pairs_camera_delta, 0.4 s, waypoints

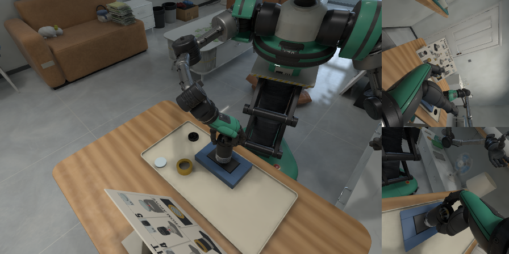R 115 47 691, 5 70 71, 100 -2 -4, 52, tips 15 13 125, 24 81 125, 6 79 125, -10 40 66, -21 39 60. L 435 -24 469, -94 -33 13, 35 -86 38, 96, tips 15 12 123, 21 -106 124, 4 -106 125, -13 -107 122, -28 -104 102. Base. Camera 667, -3 -70 -71

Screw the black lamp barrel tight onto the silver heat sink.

R: position x=-2 y=+1 z=+2 rotation rx=+1.9 ry=+26.1 rz=+27.2 grip=-18 thumb thumb_x=+2 thumb_y=+19 thumb_z=-3 index index_x=-1 index_y=-10 index_z=-1 middle middle_x=+0 middle_y=-9 middle_z=-2 ring ring_x=+0 ring_y=+0 ring_z=-4 little little_x=+1 little_y=+0 little_z=-3 | L: position x=+0 y=+0 z=+0 | base forward=+0 left=+0 turn_left=+0.0
